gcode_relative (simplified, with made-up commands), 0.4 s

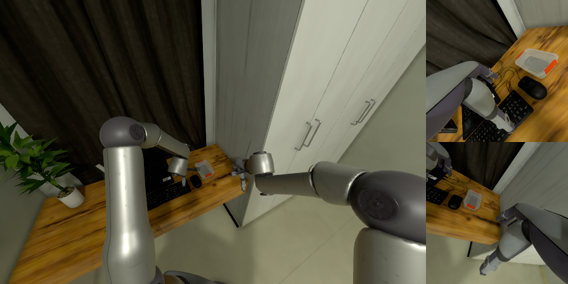R 517 113 233, 0 0 -100, 83 56 0, 106, tips 16 -12 136, 28 115 137, 5 116 138, -18 116 134. L 470 432 141, 1 9 -100, -78 -62 -7, 106, tips 17 12 136, 28 -115 137, 6 -116 138, -18 -116 134. Camera 48 37 803, 72 34 -61, 43 -90 0

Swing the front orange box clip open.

T1 G91 G1 X-14.9 Y-19.6 Z5.5
T2 G91 G1 X83.9 Y-23.5 Z-5.7 A-1.0 B-0.4 C7.6 S105.6
